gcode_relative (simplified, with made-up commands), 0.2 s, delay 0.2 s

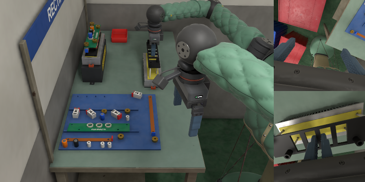R 490 -530 125, 1 0 -100, -20 -98 0, 10. L 606 208 368, 0 0 -100, 0 -100 0, 110. Base. Camera 853 729 876, -17 -77 -61, -98 21 2

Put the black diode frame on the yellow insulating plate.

T1 G91 G1 X0.2 Y-0.3 Z-5.2 A0.0 B0.0 C0.0 S0.2
